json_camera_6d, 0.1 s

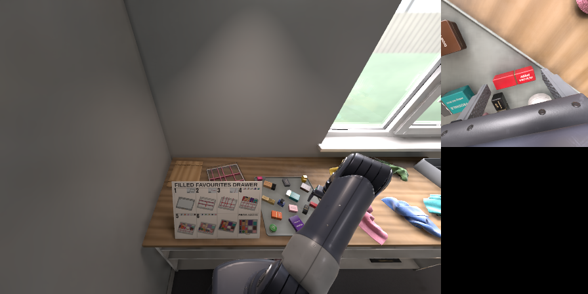R 557 326 831, 0 76 65, 78 41 -48, 92. Base. Camera 825, 0 -77 -64
{"arm": {"position": [0.557, 0.326, 0.831], "rotation": [0.631, -0.503, 0.591, 0.776, 0.411, -0.478], "gripper": 0.092}, "base": [0.000, 0.000, 0.000]}

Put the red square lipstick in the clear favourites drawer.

{"arm": {"position": [0.557, 0.333, 0.837], "rotation": [0.634, -0.500, 0.590, 0.773, 0.412, -0.482], "gripper": 0.092}, "base": [0.000, 0.000, 0.000]}
